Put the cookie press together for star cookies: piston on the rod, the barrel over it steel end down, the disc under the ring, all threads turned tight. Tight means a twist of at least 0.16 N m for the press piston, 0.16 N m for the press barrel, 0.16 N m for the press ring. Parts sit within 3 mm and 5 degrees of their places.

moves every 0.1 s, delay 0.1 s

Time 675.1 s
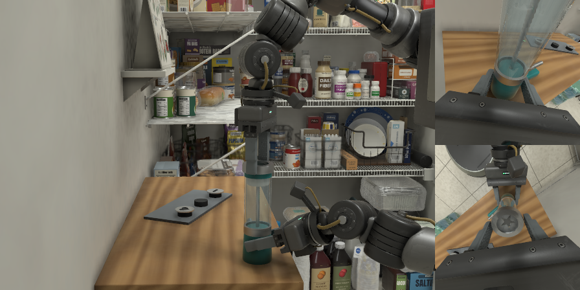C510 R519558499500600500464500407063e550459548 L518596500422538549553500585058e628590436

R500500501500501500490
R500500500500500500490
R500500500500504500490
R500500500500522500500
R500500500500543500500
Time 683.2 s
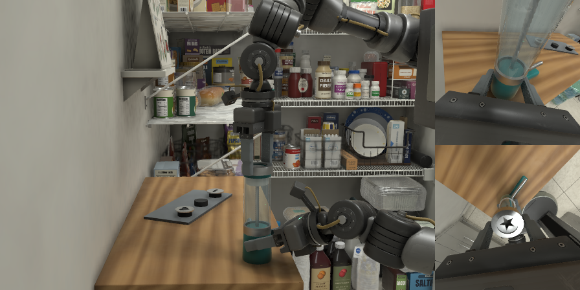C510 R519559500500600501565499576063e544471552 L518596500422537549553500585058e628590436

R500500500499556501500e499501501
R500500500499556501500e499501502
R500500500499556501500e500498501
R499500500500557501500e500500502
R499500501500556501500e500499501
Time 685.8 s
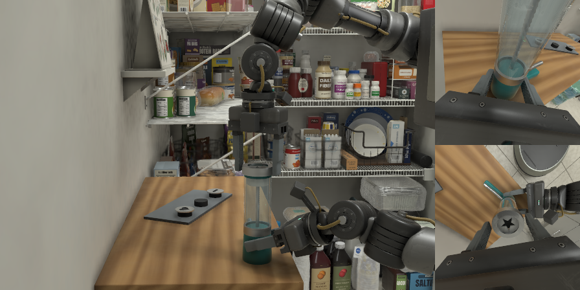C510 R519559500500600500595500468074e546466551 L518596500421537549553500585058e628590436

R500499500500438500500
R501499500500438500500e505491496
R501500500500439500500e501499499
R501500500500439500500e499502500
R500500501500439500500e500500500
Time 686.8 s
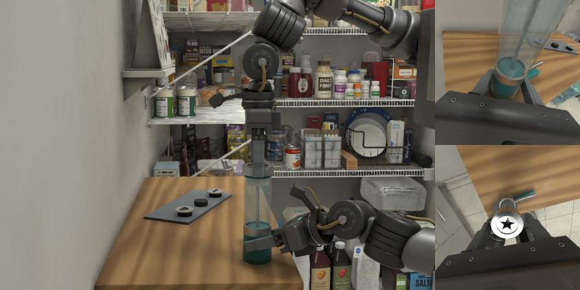C510 R519559499500600500481500598074e548462549 L518596500421538549553500585058e628590436

R501499500500442500500e500500500
R500500500500461500500
R500500500
hold
R501499500500500500460
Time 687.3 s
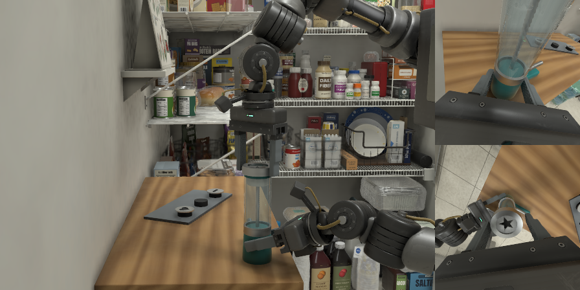C510 R519559500500600500425500566074e548462549 L518596500421538549553500585058e628590436

R501500500500500500460
R500500500500500500460
R500500500500501500490
R500500500500504500490
R500500500500523501490
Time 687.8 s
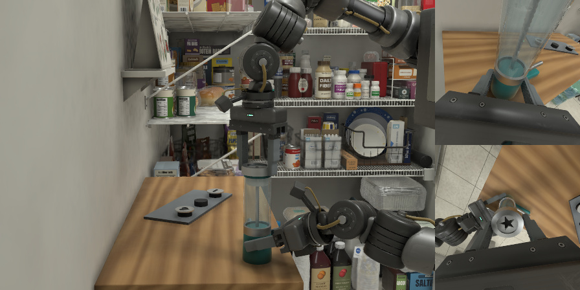C510 R519559499500600500426500567063e548462549 L518596500422538549553500585058e628590436

R500500500500544501500
R500500500500557501500
R499500501500559500500
R500500501500559500500
R500500500500560501500
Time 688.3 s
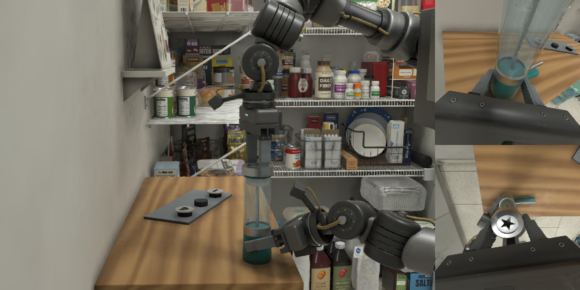C510 R519559500501600500494500600063e545469552 L518596500422538549553500585058e628590436

R500500500500560501500e496510504
R500500500500560501500e498505502
R500500500500559501500e500499502
R500500500500560501500e499502503
R500500500500560501500e500500501
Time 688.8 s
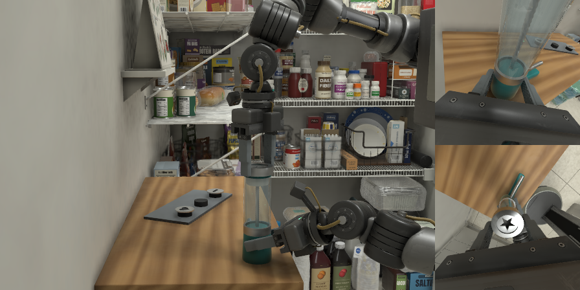C510 R519559499500600501581499558063e544472552 L518596500421537549553500585058e628590436

R499500500500560501500e500501501
R499500500500560501500e500500501
R500500501500559501500e500498502
R500500501500554501500e500498502
R500500501500548501500e500498501
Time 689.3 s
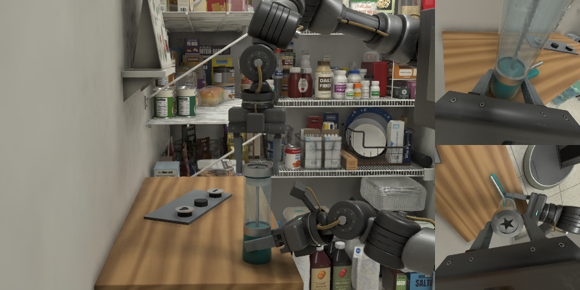C510 R519560499501600500593499463063e544472553 L518596500421537549553500585058e628590436

R500500500500538501500e501497499
R499500500500528501500
R500500500500516501500
hold
hold
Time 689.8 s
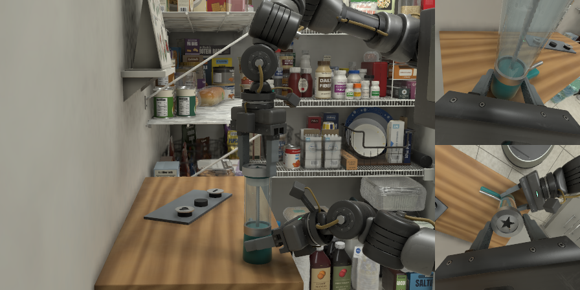C510 R519560499500600500566500425064e544472553 L518596500423538551555500583058e627590435

hold
R500500500501502500515 L500499499500497500526
hold
hold
hold
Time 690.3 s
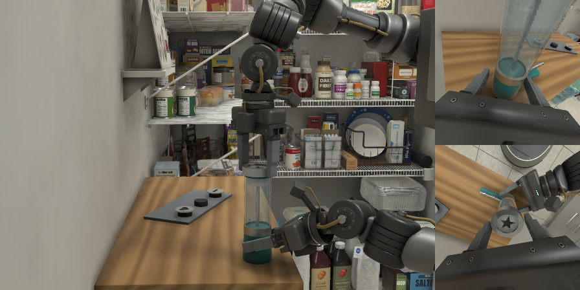C510 R519560500500600501564500424078e544472552 L518596500422537550553500585084e628590436

hold
hold
R500497500 L502500499
R500492500 L506499496
R502482502 L514497491
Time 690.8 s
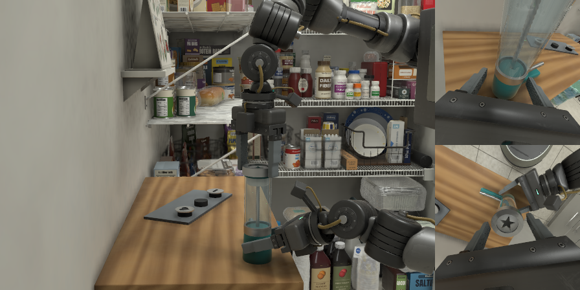C510 R519559499500600501564500423078e544472552 L519596500421538549553500585084e628590436

R506472504e506476508 L524495485
R510469507498496506500 L533490479498500497500
R512475509494490516500 L537482477495500492500
R513483509491486522500 L533477480493501489500
R511488509491486522500 L525479485493501488500
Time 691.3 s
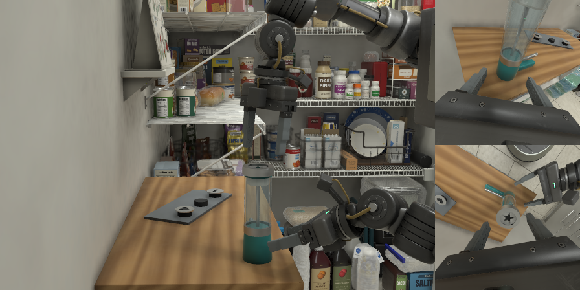C510 R524547503483598493571508430078e545460565 L534590490425546547553500585084e635588423

R509490508492488519500 L519483489493501489500
R509490507493487520500 L515486490494500490500
R512488507492485523500e505488523 L512489491495500492500
R514486508491484524500 L507494492496499495500
R514485509491485523500 L503498494
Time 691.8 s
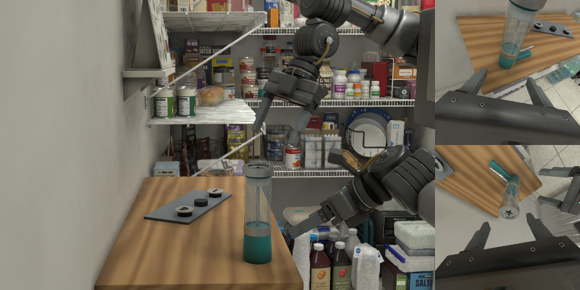C510 R529541506453584472580527446078e547454577 L541583486432560542553500585084e609574403

R512488508493488519500
R508492504495492514500 L500500500
R504496501497495508500
R501498500
hold
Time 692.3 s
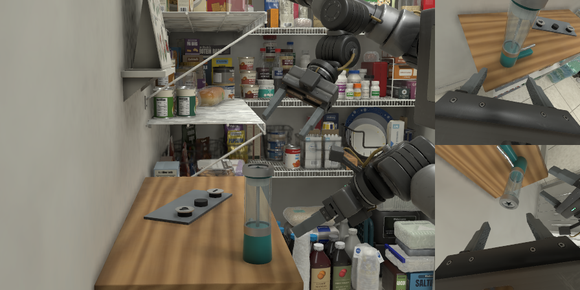C510 R532537508441570459579540454078e547454581 L542583485433561542553500585084e607572402

hold
hold
hold
hold
hold
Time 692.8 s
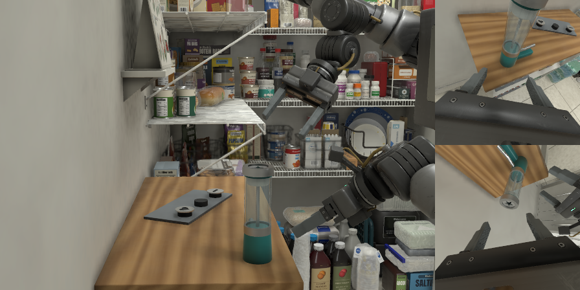C510 R532537509441570459579540454078e547454581 L542583485433561542553500585084e607572402

hold
hold
hold
hold
hold
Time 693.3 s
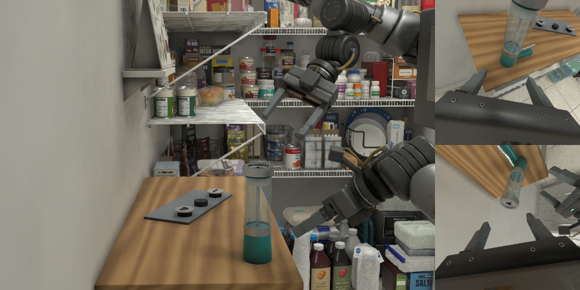C510 R532537509441570459579540454078e547454581 L542583485433561542553500585084e607572402

hold
hold
hold
hold
hold
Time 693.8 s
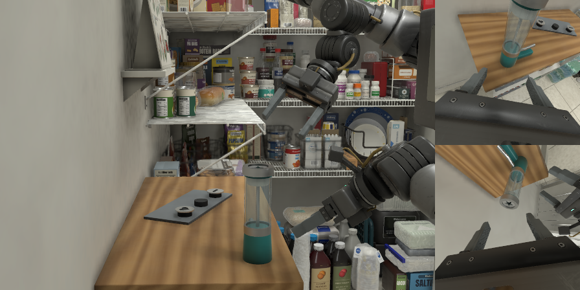C510 R532537509441570459579540454078e547454581 L542583485433561542553500585084e607572402

done
